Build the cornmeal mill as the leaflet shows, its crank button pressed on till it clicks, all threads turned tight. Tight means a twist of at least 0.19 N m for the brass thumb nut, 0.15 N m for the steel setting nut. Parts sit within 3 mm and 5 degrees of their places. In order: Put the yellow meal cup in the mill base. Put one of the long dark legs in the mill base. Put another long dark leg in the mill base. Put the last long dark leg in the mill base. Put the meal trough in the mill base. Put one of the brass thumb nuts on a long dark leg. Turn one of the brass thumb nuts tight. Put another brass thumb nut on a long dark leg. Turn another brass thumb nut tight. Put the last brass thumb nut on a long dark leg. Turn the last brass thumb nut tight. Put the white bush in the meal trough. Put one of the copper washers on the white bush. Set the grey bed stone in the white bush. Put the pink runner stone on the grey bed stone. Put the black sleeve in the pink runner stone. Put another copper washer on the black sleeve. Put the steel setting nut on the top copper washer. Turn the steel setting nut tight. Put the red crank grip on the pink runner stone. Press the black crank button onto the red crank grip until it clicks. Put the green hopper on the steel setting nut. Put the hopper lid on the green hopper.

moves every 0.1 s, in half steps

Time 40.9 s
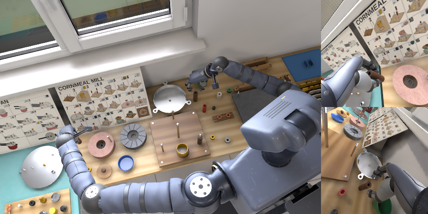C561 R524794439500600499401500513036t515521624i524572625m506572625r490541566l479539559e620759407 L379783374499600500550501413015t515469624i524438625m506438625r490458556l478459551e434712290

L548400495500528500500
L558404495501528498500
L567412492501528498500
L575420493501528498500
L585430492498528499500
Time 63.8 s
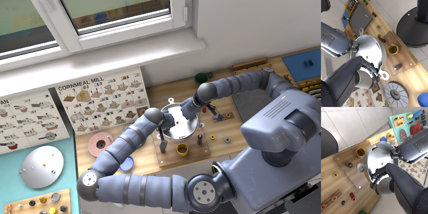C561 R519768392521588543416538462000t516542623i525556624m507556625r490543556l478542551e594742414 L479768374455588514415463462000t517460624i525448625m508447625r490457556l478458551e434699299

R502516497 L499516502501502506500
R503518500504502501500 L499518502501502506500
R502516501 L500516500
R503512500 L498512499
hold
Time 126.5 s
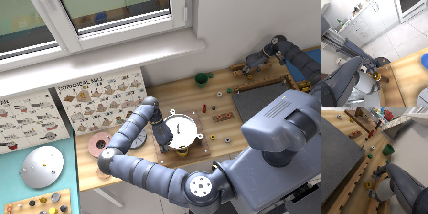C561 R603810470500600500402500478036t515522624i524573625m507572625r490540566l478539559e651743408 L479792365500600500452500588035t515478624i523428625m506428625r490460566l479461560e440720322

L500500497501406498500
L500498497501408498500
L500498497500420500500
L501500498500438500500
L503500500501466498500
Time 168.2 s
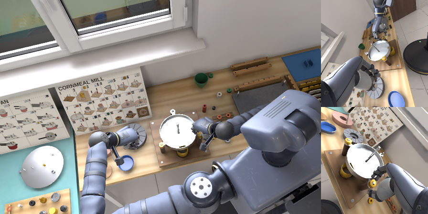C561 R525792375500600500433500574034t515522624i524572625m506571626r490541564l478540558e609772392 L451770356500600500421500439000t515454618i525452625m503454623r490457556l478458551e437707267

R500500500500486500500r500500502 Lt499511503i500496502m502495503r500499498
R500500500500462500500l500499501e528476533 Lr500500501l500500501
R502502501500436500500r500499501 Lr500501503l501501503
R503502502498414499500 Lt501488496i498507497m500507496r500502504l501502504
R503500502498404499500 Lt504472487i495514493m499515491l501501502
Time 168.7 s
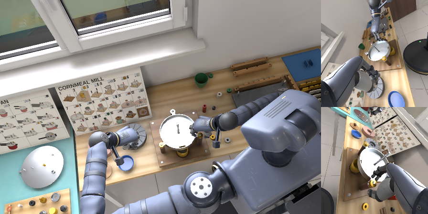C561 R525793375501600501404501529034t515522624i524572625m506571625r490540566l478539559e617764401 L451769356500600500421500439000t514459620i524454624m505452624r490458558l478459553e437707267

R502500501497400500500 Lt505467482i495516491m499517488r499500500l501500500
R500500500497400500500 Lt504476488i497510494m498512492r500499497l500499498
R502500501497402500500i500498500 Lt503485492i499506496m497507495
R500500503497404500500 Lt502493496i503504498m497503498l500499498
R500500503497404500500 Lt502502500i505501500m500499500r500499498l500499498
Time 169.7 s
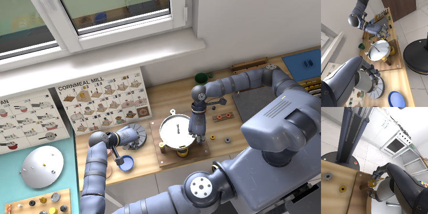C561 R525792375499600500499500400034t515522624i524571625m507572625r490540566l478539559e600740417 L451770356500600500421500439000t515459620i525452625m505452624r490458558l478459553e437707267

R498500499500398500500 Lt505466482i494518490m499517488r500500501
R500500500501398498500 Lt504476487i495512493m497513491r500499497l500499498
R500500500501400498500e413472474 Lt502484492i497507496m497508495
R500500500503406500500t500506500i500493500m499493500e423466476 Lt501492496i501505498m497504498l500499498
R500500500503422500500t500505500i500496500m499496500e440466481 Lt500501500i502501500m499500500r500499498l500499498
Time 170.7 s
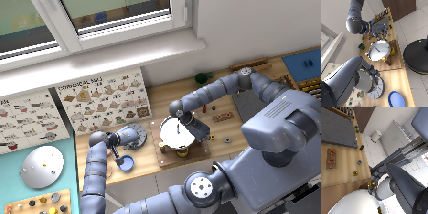C561 R525792375500600500587500451020t515529624i524563625m506564625r490540566l479539559e572732409 L451769356500600500421500439000t514459620i524452625m505452624r490458558l478459552e437707267

R499500502500538500500t504536485i497484494m499485492r500500497l500500497 Lt506466481i494519489m499518488r500500501l500500501
R500500500500562500500t505537482i497482493m499483492r500500497e539506521 Lt504476488i496512493m498513492r500499498l500499498
R503500500500584500500t505536482i497480492m500481491r500500497l501500498 Lt502484493i498508497m498509495
R503500500500598500500i497479492m500480491r500500497l501501498 Lt501492496i501505498m498504497r500499498
R503500500500604500500t505536482r500500497l501501498 Lt499501500i502502500m498500500r500499498l500499498
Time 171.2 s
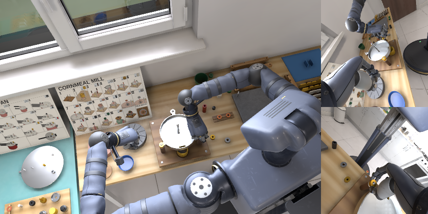C561 R525792375501600500533500406015t513533623i524562624m505564624r491540561l479540555e585734415 L451769356500600500421500439000t515455619i525452625m505452624r490457556l478458551e437707267

R500500500502604501500t507536482i496481493r500500497l500500498 Lt498509502i501496501m499497502r500499498
R500500500500604503500 Lm500497502r499500500l501500500
R498500499499604502500t506535483i497483493m502482491r500501497l500500498 Lr500501502l501501502
R497500500500602500500t504534484m502483492 Lt501491497i499503499m500505497r500501504l501502504
R499500502500598500500t504532485l500501498e570498506 Lt504474489i497510495m499513492r500501503
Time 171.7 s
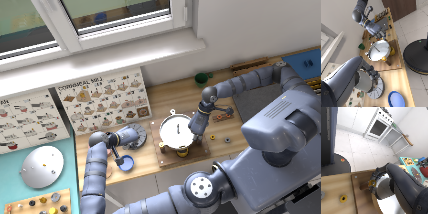C561 R525792375500600500440501420015t516532623i525562625m506563625r491541557l479540552e610739419 L451769356500600500421500439000t514460620i524454624m505452624r490458558l479459553e437707267

R500500500500592500500t503531486i496484494m499483493r499501499 Lt506466481i495515491m499517488r500500501l500500501
R500500500500588500500t503530487i496485495m499484493l500501499 Lt504475486i495511493m497513491r500499497l500499498
R500502500500588500500t503529488i496486495r499501499l500501499 Lt502484491i497506497m497509494r500499497
R499500502500590500500t504528488m500485493r500501499 Lt502492496i500503499m497505498l500499498
R499500502501596498500t505527489i497487495r500502499 Lt501501500i501500501m497501500r500499498l500499498
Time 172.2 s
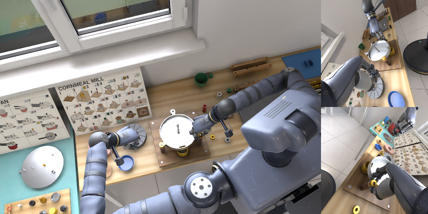C561 R525792374500600499400500491015t512533623i524561625m505564625r490542556l478542551e621746416 L451769356500600500421500439000t515455619i525453624m505451624r490457556l478458551e437707267

R498500503503602500500t506526489 Lt500509502i501495502m498498502r500499498
R499500504502604501500 Lt500509502r499500500l501500500
R499500504502604501500t509525490i497488495m500486494e440570439 Lt500507502r500501502l501501502
R500500503501596498500t511525490 Lt501488496i498507497m500506496r500502504l501501504
R499500502501580498500 Lt504472488i495515493m499514491r500501503
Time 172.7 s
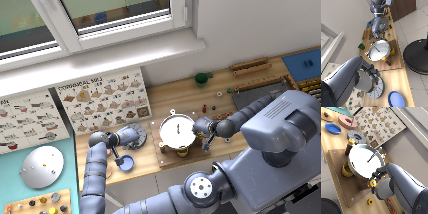C561 R525793375500600499433500574013t508533623i525562625m506561624r490543556l478542551e609765400 L451770356500600500421500439000t515458619i525453624m505452624r490458558l478459553e437707267

R498498499501554498500t507513497i498493498m500494498 Lt505466482i494517491m499517488r500500501l500500501
R500498497501524498500t501500500i500499500m500502501 Lt503478489i495509495m498511493r500499497l500499498
Rt501498500i500501500m500505501 Lt501486493i496506497m497507496r500499497
Rt502497500i500502500m500506501 Lt500495497i498502499m497503498l500499498
Rt502496500i500502499m500506500 Lt499503500i499498501m499499500r500499498l500499498
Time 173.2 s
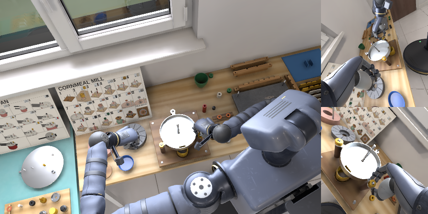C561 R525792375500600500447500585020t508530623i525565625m506565625r490543556l478542551e604769395 L451769356500600500420500439000t515454619i525452624m504454623r490457556l478458551e437707267

Rt503492501i500506500m500508500r500499502l500499501 Lt499511503i500496502m501495503r500499498
Rt504492501i500506500m500505500r500496504l500498505 Lr500500501l501501501
Rt505495501i499504500r500499505l500499504 Lr500501503l501502503
R500500500i499502500r500499503l501498504 Lt501488496i497508497m500507496r500502504l501502504
Rr500501504l501499504 Lt504472487i494515493m499515491
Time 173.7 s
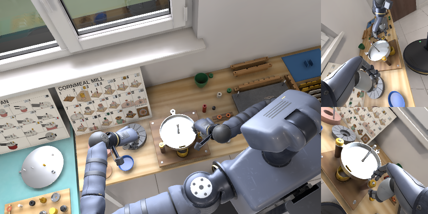C561 R525792375500600500446500584034t514522624i524571625m506571625r490541561l478539556e603769395 L451770356500600500421500439000t515458620i524453625m505452624r490458558l479459553e437707267

Rt501500500l501499504 Lt505467482i494517490m499517488r499500500l500499500
Rr500501503 Lt503477488i496512493m498512492r500499497l500499498
Rr500500502 Lt501485493i499508496m497507496
Lt500494496i501505498m497503498l500499498
Rm501501500r500499501 Lt500503500i502501500m499499500r500499498l500499498
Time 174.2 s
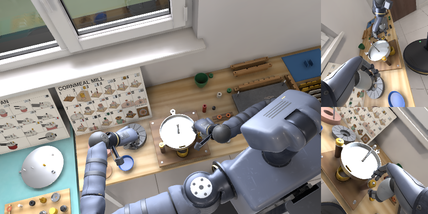C561 R525792375500600500446500584034t514522624i524571625m506571625r490541565l479539559e603769395 L451770356500600500421500439000t515454618i525452624m503454623r490458556l478458551e437707267

R500500500500488500500r500499501 Lt499511503i500497502m502495503
R500500500500464500500e526478532 Lr499500500l501500501
R502500501500440500500 Lr500501503l501501502
R503500502500420500500 Lt501488496i498507497m500507496r500501504l501502503
R502500501499408502500e564436562 Lt504471487i495515493m499515491
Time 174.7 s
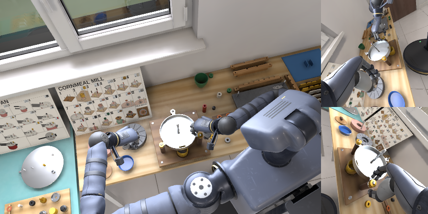C561 R525793375501600501412501548034t514522624i524571625m507572625r490540566l479539559e612762404 L451770356500600500421500439000t514458620i524453624m505452624r490458558l479459553e437707267

R502500501499404502500 Lt505466481i494517490m499517488r499500500
R500500503499412502500 Lt504478488i495511494m498512492r500499497l500499498
R499498502497428500500 Lt501486493i497505497m497508495
R500498500497452500500 Lt500494497i500503499m497504498l500499498
Lt500503501i501500501m500500501r500499498l500499498
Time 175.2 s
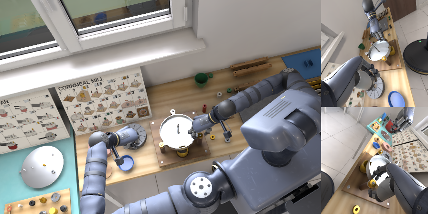C561 R525792375500600501401500486034t514522624i524572625m507572625r490540566l479539559e620746415 L451770356500600500421500439000t514454619i525452624m503453623r490457556l478458551e437707267

R500500500499496502500 Lt499511503i501496502m502496503
R501500498 Lr499500501l500500501
Rt501504500i500496500m500496500 Lt499507502r500501503l501501503
Lt501496499i499503499m500503498r500502504l501502504
Ri500496500m500496500 Lt503478491i497510495m500511493r500501503
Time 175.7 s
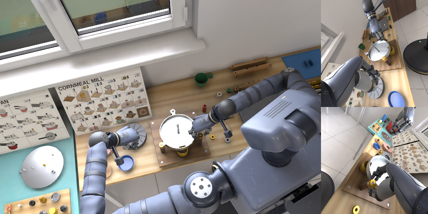C561 R525792375500600500401500486028t515526624i524568625m507568625r490540566l479539559e621746415 L451770356500600500421500439000t514460621i524452625m504452625r490458558l478459553e437707267

Rt500503500i500496500m500496500 Lt505466482i495517491m499517488r500500501l500500501
Ri500496500m500496500 Lt504472485i495513492m500513491r500499498l500499498
Rt500503500i500496500m500496500 Lt502484492i497509495m501508495
Rt500503500i500501500m500496500 Lt501492496i500508497m499504498r500499497l500499498
Rm500501500 Lt499500499i500503500m498500500l500499498
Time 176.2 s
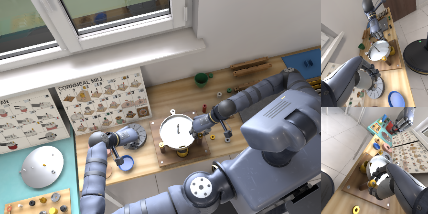C561 R525792375500600500401500486021t515529624i524565625m507564625r490540566l479539559e621746415 L451770356500600500421500439000t516453619i526452625m505454623r490457556l478458551e437707267

Rt500499500i499499500m500499500 Lt497509502i500497501m499496502r500499498l500499498
Rt501514496i499491498m499492497r500500499l500501499 Lt498511503i500497501m501495503l500500499
Rt503530488i498483495m499484493r500500497l500501498 Lr500500502l501501502
Rt504533485i497482493m499482491l501500497 Lm500498501r500501503l501501503
R500500500500506500500t503526489i497486495m499487494r500500497l501501497 Lt501487495i497508497m499507496r500502504l501501504
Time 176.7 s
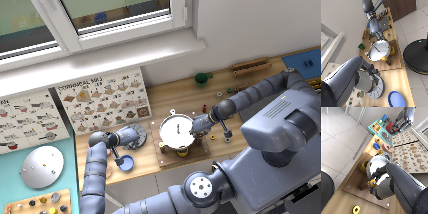C561 R525793375500600500401500486016t514532623i524563625m507563625r490540563l479539557e621746415 L451770356500600500421500439000t514463621i525449626m505450625r490457558l478459552e437707267

R500500500500518500500m499487494r500500497 Lt504471487i494515493m499515491l501501502
R502500501500532500500t505530487i498485494m499485493r500500497l500500498 Lt505467481i494517490m499517488r499500500l500500499
R502500501500544500500t507533484i498483493m499483491r500500497l500500498 Lt503478488i496512494m499512492r500499497
R500500500500550500500t508537481i497480492m499481490l500500498e484534478 Lt501486493i498508497m498507496l500499498
R500500500501552498500t510536482r500501497l500501498 Lt500494496i501505498m498503498r500499498l500499498
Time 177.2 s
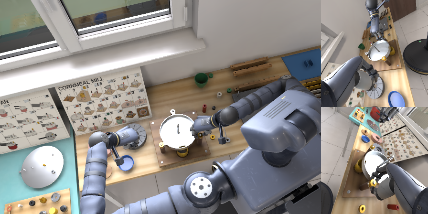C561 R525793375500600500402500522014t510533622i525562625m505562624r490540559l479540553e619753411 L451770356500600500421500439000t514455619i522452625m503453623r490458557l478459552e437707267

R501498498501552498500m500482491l500501498 Lt499503500i503502500m499499501r499499498l500499498
R501500498501552498500t513535482 Lt499510502i502496501m502496502r499499498l500499498
R501500498500552500500t515535482r499501499l500501499 Lr499500500l500500501
R501498498500552500500 Lr500501503l501501503
R501498498501548498500t517535482m498480490r499501499 Lt501488496i498507498m500506497r500501504l501502504
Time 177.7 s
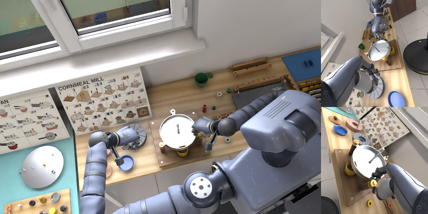C561 R525793374499600500424500565013t506534622i526560624m507563625r490542557l478542551e611763402 L451770356500600500421500439000t513464621i525449626m505450625r489458557l478459552e437707267

R501500498501540498500e463518476 Lt504472487i495515493m499514491l501501502
R501500498501526498500t519534482i495482492r500501499 Lt505467482i494518490m498517488r500500499l501500500
Lt503478489i495509495m498513492r500499497l500499498
Rt520534482i494480491m504483492 Lt502486493i498503498m497508495
R500498500500502500500 Lt501495497i500502500m497504498r500499498l500499498
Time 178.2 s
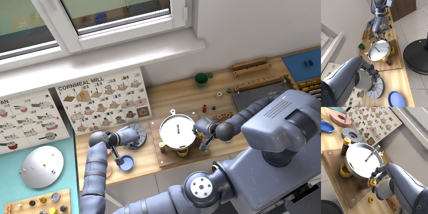C561 R526793375500600501435499576011t510535622i526563625m505559624r490543556l478542551e607766399 L451769356500600500421500439000t514454618i524454623m503452624r490457556l478458551e437707267

Rt519533482i493477489m502485492 Lt500503500i501498501m499501500r500499498l500499498
Lt500511503i501495502m502497502r500499498
Rt508519493i498486496m499494497 Lm501497502r500500501l501500501
Rt499500500i504499500m501507504 Lt500507502r500501503l501501503
Rt499498500i502500500m501512506 Lt501495499i499501499m500503498r500502504l501502504
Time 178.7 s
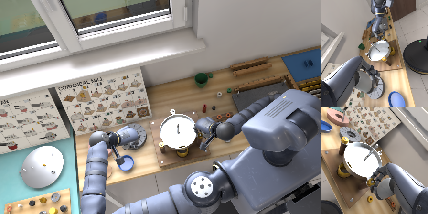C561 R526792375500600501436499577008t512534622i525567626m505549619r490543556l478542551e607766399 L451769356500600500420500439000t514464621i525451625m505450626r490457557l478458552e437707267

Rt499497500i502501500m501514506 Lt503478492i497510495m500511493
Rt500496500i501501499m501515505 Lt505466483i495516491m499517489l500500501
Rt500491501i501505499m502521506r500499502l500499501 Lt505471485i496512493m500513491r500499498l500499498
Rt502491502i499506500m502526507r500497503l500499503 Lt503482491i497507496m500508495
R486500495i498505500m502530508r500498506l500499503 Lt501491495i501506497m499505497r500499497l500499498
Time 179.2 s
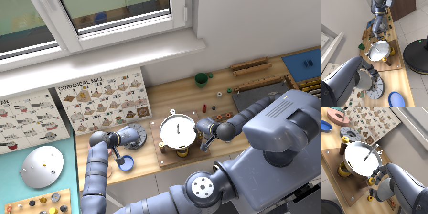C561 R527792375500600501436500577024t513525624i525574625m505554619r490540558l478541553e607766399 L451769356500600500421500439000t516455619i523452625m508453623r490457557l478458552e437707267

Rt502496501i498501500m503532508r500499504l501499506 Lt500499498i502503499m497501500l500499498
Ri499497500m503534508 Lt498508501i501497501m497497502r500499498
Rt501499500m500506501r500500502l501499504 Lt499510502i500495502m500496503
Rm499492500r500500502 Lr500500501l501501502
Rm499487499r500500502 Lt500497500i499502500m500502499r500501504l501502503
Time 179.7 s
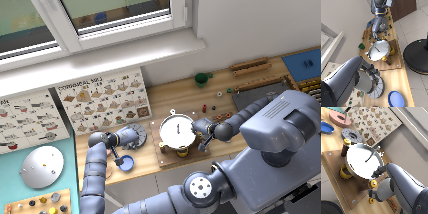C561 R524792374500600500435499576040t514522624i524572625m508583627r490540563l479539559e606766399 L450770356500600500421500439000t514464621i525448626m505449626r490457556l478458551e437707267

Rm499488498r500500502l500500501 L503498502t503479492i496512495m499511493
Rm498486497r500500502 Lt505466483i494519490m498517488r500501501
Rm498484497 Lt504473485i495514492m501513491r500499498l500499498
Rm498484496 Lt503484491i498509495m501507495
Rm498483496 L504498498t501492496i500507497m499504498r500499498l500499498
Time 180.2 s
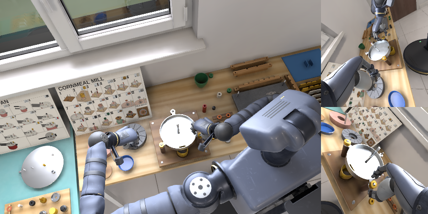C561 R524792374499600500435499576038t514522624i524572625m508579627r490540566l479539560e606766399 L450770356500600500421500439000t517454618i526453624m507454623r490457557l478459551e437707267

Rm497482495 Lt498500499i499502500m497500500r499499498l500499498
Rm497481494 Lt497508502i499496502m498497503r499499498
R508502499500488497500m497480494 Lt498511503i500496501m500496503l500499500
R510502500500462497500m498479493 Lr500501502l501501502
R509500501500434500500m500497499 Lt499505501i500499500r500502503l501502503
